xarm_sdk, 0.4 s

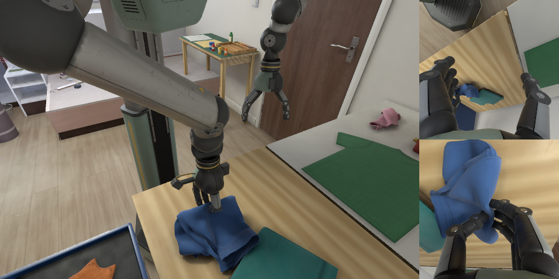R 403 -279 66, 6 -4 -100, -86 51 -7, 6, tips 0 -10 143, 23 7 144, 0 14 146, -23 8 145. L 415 43 207, 10 -15 -98, 87 50 1, 122, tips 0 71 145, 23 -69 147, 0 -69 146, -23 -69 147. Base. Camera 624 -618 594, -44 67 -59, 84 55 0
right.set_servo_cartesian([402.8, -279.4, 66.3, -175.8, -0.1, -120.7])
right.set_gripper_position(42)
right.move_thumb(0.0, -9.7, 142.8)
right.move_index(23.0, 7.4, 144.5)
right.move_middle(0.0, 14.2, 146.4)
right.move_ring(-23.0, 7.9, 145.1)
left.set_servo_cartesian([414.7, 42.6, 207.4, 179.4, 10.0, 119.8])
left.set_gripper_position(820)
left.move_thumb(0.0, 70.6, 145.0)
left.move_index(23.0, -68.8, 146.7)
left.move_middle(0.0, -68.7, 146.4)
left.move_ring(-23.0, -68.8, 146.7)
base.move(0.0, 0.0, 0.0)

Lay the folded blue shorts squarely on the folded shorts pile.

right.set_servo_cartesian([405.0, -279.8, 78.3, -173.7, -0.1, -120.7])
right.set_gripper_position(0)
right.move_thumb(0.0, 3.2, 136.7)
right.move_index(23.0, 3.1, 142.7)
right.move_middle(0.0, 4.2, 143.1)
right.move_ring(-23.0, 2.9, 143.2)
left.set_servo_cartesian([414.7, 42.7, 207.3, 179.5, 10.1, 119.8])
left.set_gripper_position(816)
left.move_thumb(0.0, 70.4, 145.1)
left.move_index(23.0, -69.1, 145.9)
left.move_middle(0.0, -69.0, 146.3)
left.move_ring(-23.0, -69.0, 146.0)
base.move(-0.1, 0.1, 0.0)
